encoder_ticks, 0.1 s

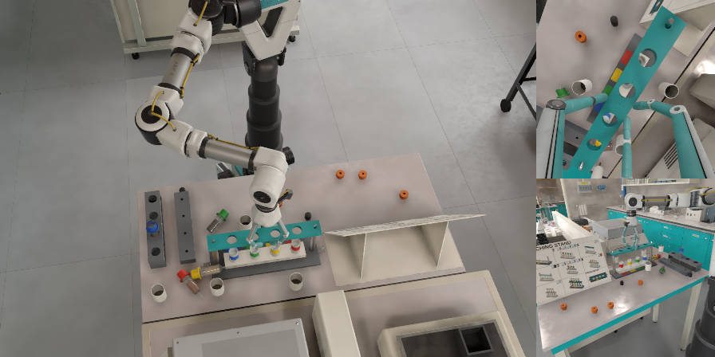R joints 72 48 -76 95 78 -92 61, 613 -292 162, 0 0 -100, 96 -27 0, 45, tips 0 -45 199, 14 14 197, -17 13 198. Torso joints 491. Base. Camera 1296 -630 1624, -50 25 -83, 44 90 1
2869,2597,1184,3128,2934,1004,2739,45,0,-45,199,14,14,197,-17,13,198,491,0,0,2048

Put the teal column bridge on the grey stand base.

2869,2597,1184,3129,2934,1004,2739,49,0,-47,199,17,14,197,-22,14,198,491,0,0,2048
